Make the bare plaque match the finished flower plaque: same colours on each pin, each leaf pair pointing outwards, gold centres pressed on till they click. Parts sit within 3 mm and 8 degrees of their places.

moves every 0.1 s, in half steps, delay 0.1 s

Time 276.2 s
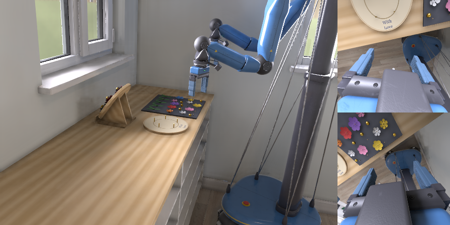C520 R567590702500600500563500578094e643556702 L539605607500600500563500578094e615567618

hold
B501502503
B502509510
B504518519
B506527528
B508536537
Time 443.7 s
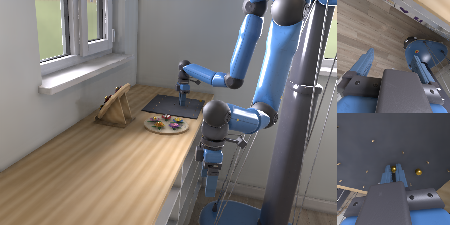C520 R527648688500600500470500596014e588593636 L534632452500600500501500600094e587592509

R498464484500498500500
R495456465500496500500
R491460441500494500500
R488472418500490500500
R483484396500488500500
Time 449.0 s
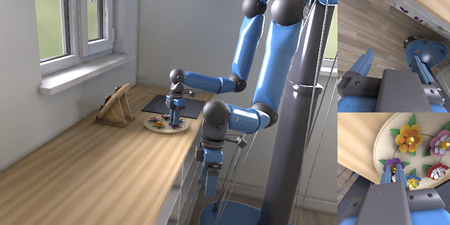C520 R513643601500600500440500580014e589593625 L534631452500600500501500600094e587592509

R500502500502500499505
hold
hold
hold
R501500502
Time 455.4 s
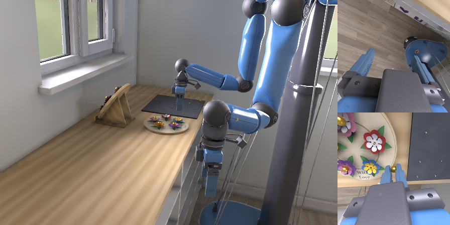C520 R520637630500600501514499599014e598594627 L534632452500600500501500600094e587592509

R492502442498508501500
R494502467
R498500484
hold
hold
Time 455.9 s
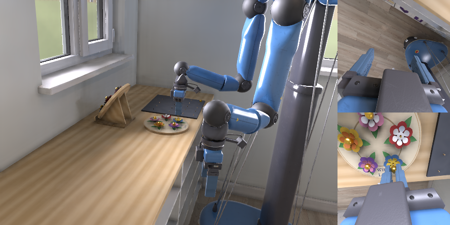C520 R518637618500600500519500598014e596594627 L534632452500600500501500600094e587592509

hold
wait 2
R500508500
R500516500
R500518500
R500516500
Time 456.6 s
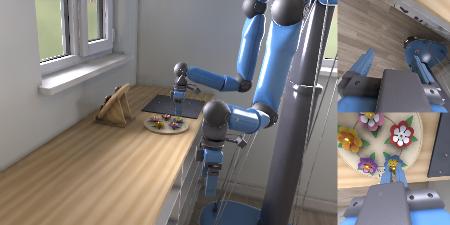C520 R518639618500600500519500598014e597594627 L534632452500600500501500600094e587592509

R502514499
R500510500
R500508500
R500508500
hold
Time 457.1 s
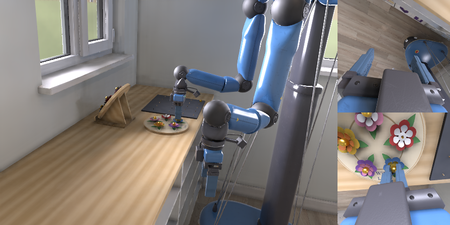C520 R518643618500600500519500598014e597594627 L534632452500600500501500600094e587592509

hold
hold
R500506500
R500512500
R500518500
R500522500
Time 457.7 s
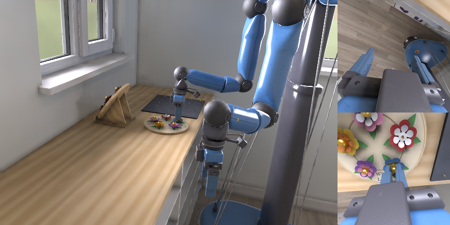C520 R518643618499600501519500598014e597593627 L534631452500600500501500600094e587592509

hold
hold
R500512500
R500504500
R500498500499500498500
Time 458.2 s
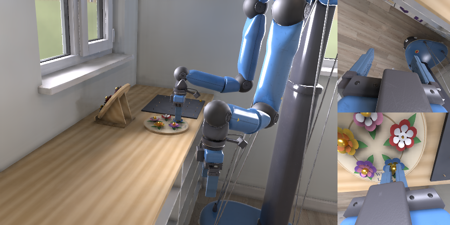C520 R518643618500600500519500598014e597594627 L534632452500600500501500600094e587592509

R500494500
hold
hold
hold
hold
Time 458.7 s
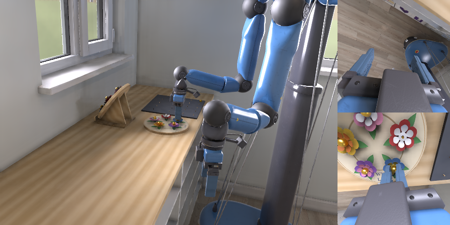C520 R518643618500600500519500598014e597594627 L534631452500600500501500600094e587592509

hold
R500500500
R500502500500500500510
R500502500500500500505
hold
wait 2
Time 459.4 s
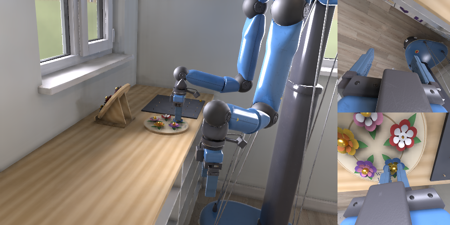C520 R518643618500600500519500598019e597594627 L534632452500600500501500600094e587592509

hold
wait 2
R501490502
R502482503500500500504
R508480517
R515484534500498500500
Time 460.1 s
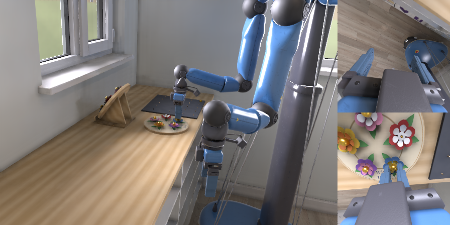C520 R519640620500600500519500598022e598594627 L534632452500600500501500600094e587592509

R525490560500496500500
R534496581500494500500
R544500600500494500500
R548500615502494499500
R552500623503492500500
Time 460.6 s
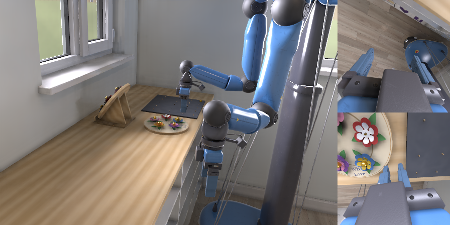C520 R529639643500600499514501599023e605593626 L534632452500600500501500600094e587592509

R554500626503492500500
R554500626502492499500
R553500627502492499500
R553500627502492499500
R553500627503492498500
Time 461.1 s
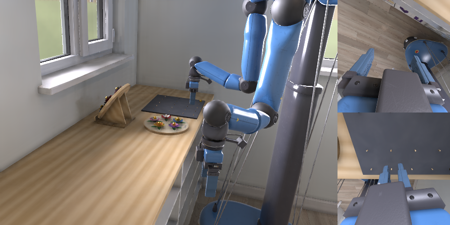C520 R543639677500600499506501600023e601593624 L534632452500600500501500600094e587592509

R551500625504492499500
R550500624503492500500
R547500611502494499500
R539500594502494499500
R529508569
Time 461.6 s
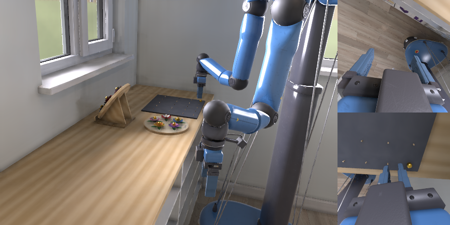C520 R556639708499600499500501600023e592593638 L534631452500600500501500600094e587592509

R518516545503498498500
R509518524
R503516508
R501510502
R500504500
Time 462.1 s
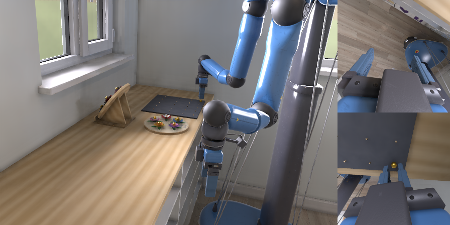C520 R558644714500600500499500600023e591592642 L534632452500600500501500600094e587592509

hold
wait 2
R500512500
R500522500
R500520500
R500514500
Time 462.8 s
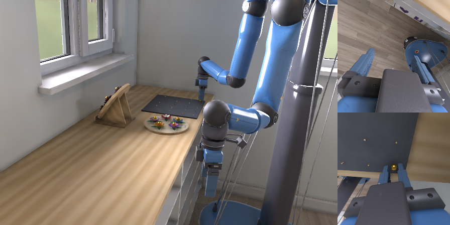C520 R558647714501600500499500600023e591592641 L534632452500600500501500600094e587592509

hold
R500502500
R500500500498498501485
hold
R500500500500500500500
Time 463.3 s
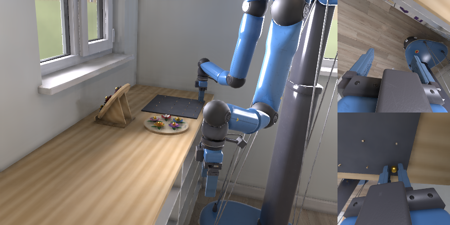C520 R558648714500600500498500600023e591592642 L534632452500600500501500600094e587592509

R500500500
hold
hold
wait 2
R500490500
R499478496
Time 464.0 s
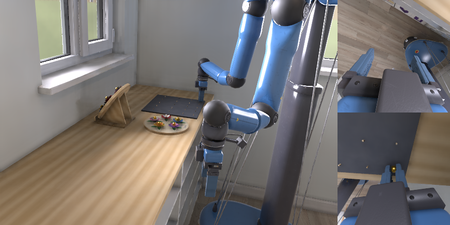C520 R558648714500600500498500600014e591592642 L534632452500600500501500600094e587592509

R492464486
R482456471
R467460449
R455472431
R444484414
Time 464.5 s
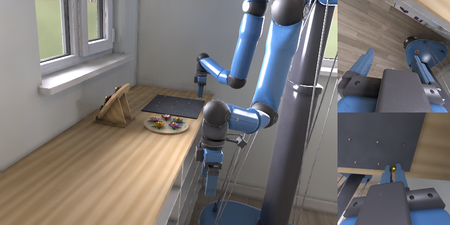C520 R553638706500600501498500600014e592593636 L534631452500600500501500600094e587592509

R434496401
R432500396
R432500393
R431500394
R431502394
